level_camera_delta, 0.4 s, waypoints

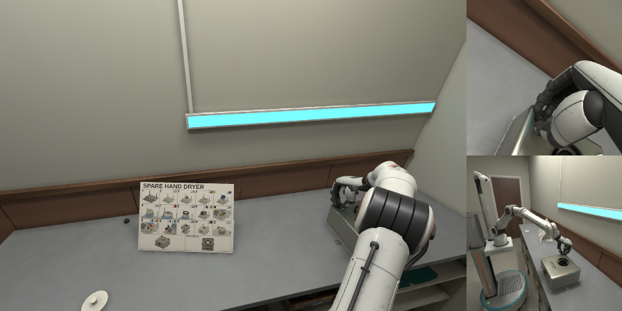R 504 635 706, -1 100 3, -18 -3 98, 13, tips 18 48 176, 35 80 177, 9 84 178, -14 60 80, -31 59 73. Base. Camera 776, 0 47 88, 100 0 0

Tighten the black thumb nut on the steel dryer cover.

R500500500500506499487t511542482i495481492m499476488r500501499l501500500 B500500500
